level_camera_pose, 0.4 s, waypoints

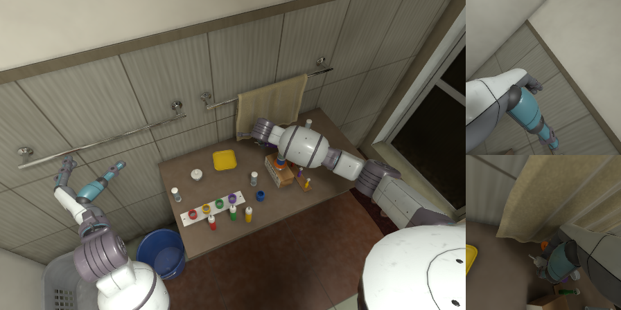R 131 1035 799, 10 99 -3, 19 1 98, 7, tips 20 38 154, 24 78 156, 9 54 81. L -378 581 381, 11 10 99, 99 -3 -11, 119, tips 21 13 152, 30 -130 154, 6 -130 154. Base. Camera 1106, -2 82 57, 100 2 0
R533759450510599497519501598007t500500500i500500500m500500500 L406645345511510599599497489119t500500500i500500500m500500500 B500500500

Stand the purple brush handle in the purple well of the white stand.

R524738441488599499518503598000t504524492i503476492m500502497
